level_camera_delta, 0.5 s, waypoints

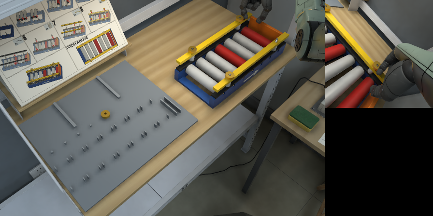R 335 737 994, 0 100 1, -87 0 50, 18, tips 19 29 148, 20 80 149, 8 52 90, -13 49 80. Base. Camera 855, -1 80 61, 100 1 0

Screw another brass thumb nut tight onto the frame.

R482501470499499500501t500500500i499503501m500500500r500500499 B500500500
